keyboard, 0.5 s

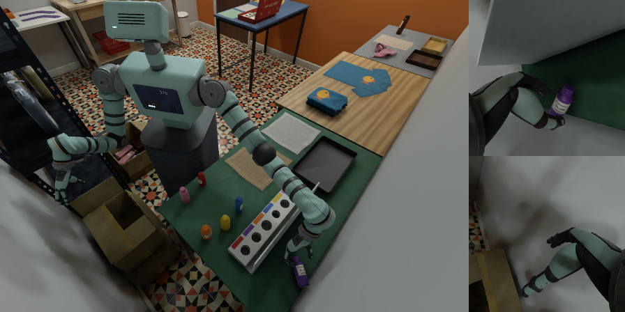R -639 753 432, 0 100 0, -22 0 -98, 81, tips 13 -10 103, 18 89 104, 3 90 105. L 234 777 192, 38 82 -42, 93 -34 17, 49, tips 13 -9 104, 18 -70 105, 3 -70 105. Base. Camera 848, 1 77 64, 100 -1 0

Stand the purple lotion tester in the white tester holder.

L> a2 f15 s10 k3 q1 j2 z2 thumb 0 1 0 index 0 -1 0 middle 0 -1 0
